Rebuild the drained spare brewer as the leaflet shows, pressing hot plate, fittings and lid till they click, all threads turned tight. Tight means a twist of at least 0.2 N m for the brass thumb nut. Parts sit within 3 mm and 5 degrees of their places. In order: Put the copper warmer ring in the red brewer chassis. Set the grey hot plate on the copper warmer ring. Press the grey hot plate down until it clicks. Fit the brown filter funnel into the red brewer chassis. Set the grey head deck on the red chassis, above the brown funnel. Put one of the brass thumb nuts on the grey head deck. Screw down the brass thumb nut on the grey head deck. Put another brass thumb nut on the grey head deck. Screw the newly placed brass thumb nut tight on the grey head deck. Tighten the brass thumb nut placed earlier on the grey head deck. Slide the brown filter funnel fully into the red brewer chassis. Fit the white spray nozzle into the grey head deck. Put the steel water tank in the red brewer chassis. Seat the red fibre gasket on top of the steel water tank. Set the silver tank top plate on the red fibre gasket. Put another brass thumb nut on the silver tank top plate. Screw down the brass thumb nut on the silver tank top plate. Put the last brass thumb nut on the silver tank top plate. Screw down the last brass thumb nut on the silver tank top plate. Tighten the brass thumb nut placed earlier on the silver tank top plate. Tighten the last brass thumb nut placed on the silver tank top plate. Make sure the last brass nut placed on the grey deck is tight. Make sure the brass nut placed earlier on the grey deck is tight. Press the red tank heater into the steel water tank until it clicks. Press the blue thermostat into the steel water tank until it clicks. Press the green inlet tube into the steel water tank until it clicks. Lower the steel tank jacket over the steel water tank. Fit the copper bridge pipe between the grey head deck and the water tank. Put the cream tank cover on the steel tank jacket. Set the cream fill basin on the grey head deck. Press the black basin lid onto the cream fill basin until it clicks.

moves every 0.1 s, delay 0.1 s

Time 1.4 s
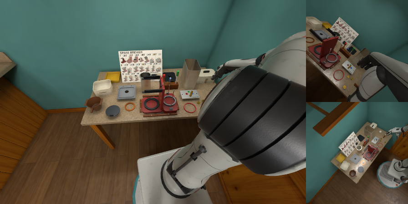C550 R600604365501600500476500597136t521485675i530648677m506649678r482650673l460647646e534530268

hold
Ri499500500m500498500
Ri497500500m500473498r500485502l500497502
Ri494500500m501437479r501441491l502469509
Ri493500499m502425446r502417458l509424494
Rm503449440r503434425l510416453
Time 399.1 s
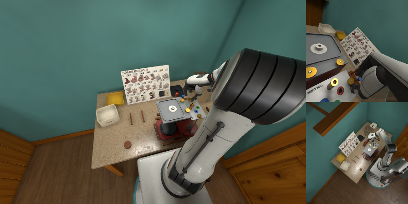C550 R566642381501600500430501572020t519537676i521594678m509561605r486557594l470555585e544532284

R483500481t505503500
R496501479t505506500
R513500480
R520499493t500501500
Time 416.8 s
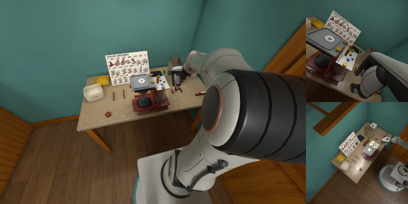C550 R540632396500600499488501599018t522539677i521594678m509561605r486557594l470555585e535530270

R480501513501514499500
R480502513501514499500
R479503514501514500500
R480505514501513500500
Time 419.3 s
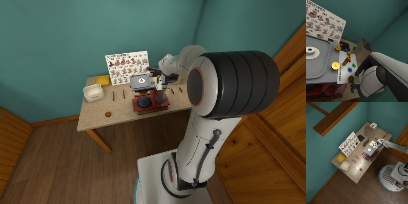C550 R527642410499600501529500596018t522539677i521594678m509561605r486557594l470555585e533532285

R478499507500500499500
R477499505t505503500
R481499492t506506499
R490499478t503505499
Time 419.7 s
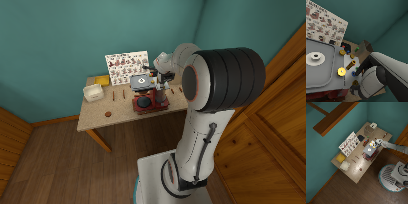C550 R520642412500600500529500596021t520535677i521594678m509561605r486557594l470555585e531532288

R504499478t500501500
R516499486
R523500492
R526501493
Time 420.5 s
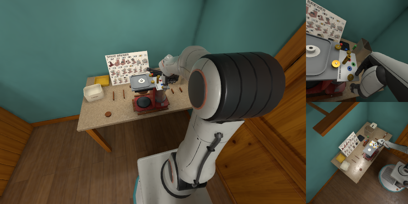C550 R528642409500600500529500596017t522539677i522594678m509561605r486557594l470555585e533531284

R478499506
R477499504t506503500
R482499492t507506499
R490499479
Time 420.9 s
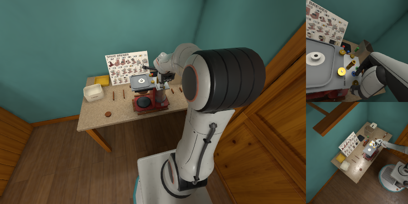C550 R520642412500600500529500596021t520536677i522594678m509561605r486557594l470555585e531532288

R503499478t500501500
R516499486t499499500
R524500492
R527501493t499499500i499497499
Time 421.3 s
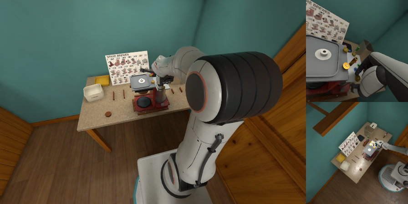C550 R520642406500600501529499596018t522539677i522597679m509562605r486557594l470555585e532531282

R520501505
R510500521i499497499
R496500521i500499500
R484500512
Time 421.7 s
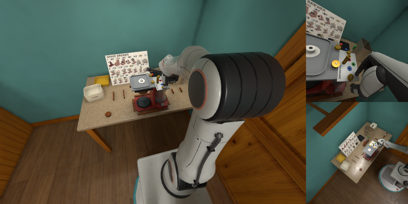C550 R528642409500600500529500596018t522538676i521594678m509561605r486557594l470555585e533531284

R478498506t501501500
R476498504t506503500
R481499492t508506500
R490500478
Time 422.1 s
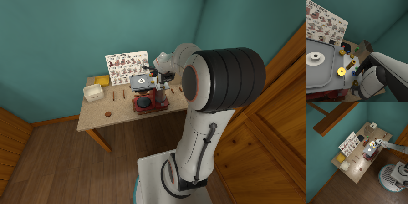C550 R520642412500600500529500596020t519536677i522594678m509561605r486557594l470555585e531532288

R504499478t500501500
R517499487
R524500492
R526501491t499499500
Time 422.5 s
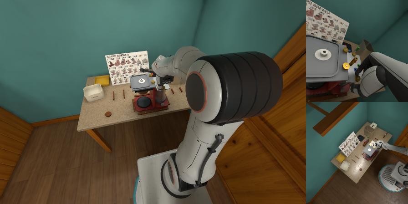C550 R520642406500600501529499596018t522539677i523596679m509561605r486557594l470555585e532531282

R517502497i498495499
R505500507i499496499
R494500510i500499500
R489499508
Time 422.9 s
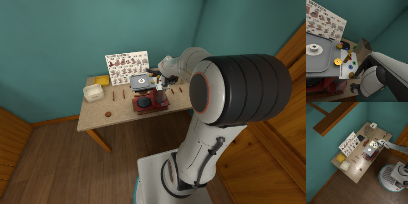C550 R526642406500600500529500596018t521539677i521594678m509561605r486557594l470555585e533531281

R492499504
hold
hold
hold
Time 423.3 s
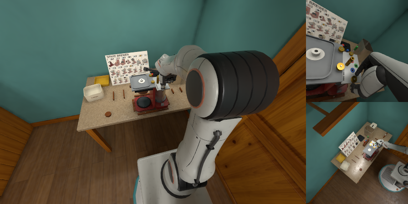C550 R523642408500600500529500596018t521539677i521594678m509561605r486557594l470555585e532531284

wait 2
R500497499
R500493499
R500489500
R501487500
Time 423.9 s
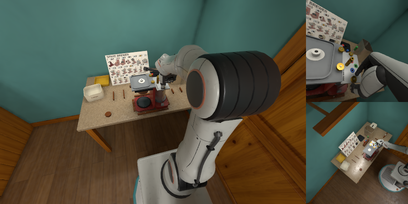C550 R523641408500600500529500596018t521539677i522594678m509561605r486557594l470555585e532531283

R501488499
R500491499
R500495499
hold
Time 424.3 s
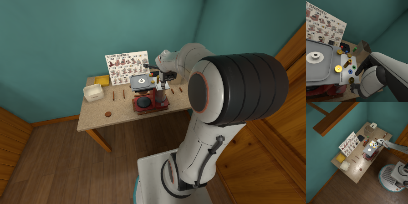C550 R523636408500600500529500596018t521539677i522594678m509561605r486557594l470555585e533531281

hold
hold
Rt500499500i500503500
Rt500488502i499516502
Rt500468503i499531503
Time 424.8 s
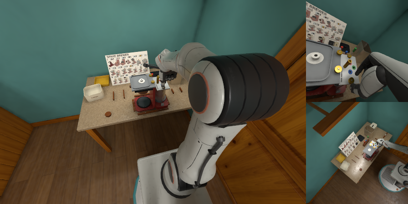C550 R523636408500600500529500596019t521538677i522595678m509561605r486557594l470555585e533531281

Rt500455500i500543499
Rt500462496i501532496
Rt500479495i501520495
hold
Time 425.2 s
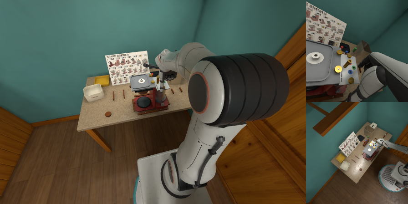C550 R523636408500600500529500596090t521490677i521641679m509562605r486557594l470555585e533531281

hold
hold
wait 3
R500493500t500509502i500498501
R500485500t500515502i500493501
